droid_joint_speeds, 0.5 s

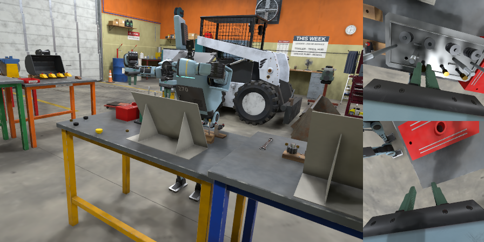R joints 105 73 -49 126 103 -114 -28, 376 -358 1007, 0 -1 -100, 99 -14 0, 40. L joints 134 23 -93 99 102 -91 76, 485 66 968, 0 0 -100, 0 -100 0, 12. Torso joints 364. Base. Camera 1785 1018 1269, -81 -52 -27, -55 83 6

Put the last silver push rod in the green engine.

[0.00, 0.00, 0.00, 0.00, 0.00, 0.00, 0.00, 0.64, 0.01, 0.01, 0.01, 0.01, 0.00, -0.01, 0.01, 0.69, 0.000, 0.000, 0.000, 0.000]
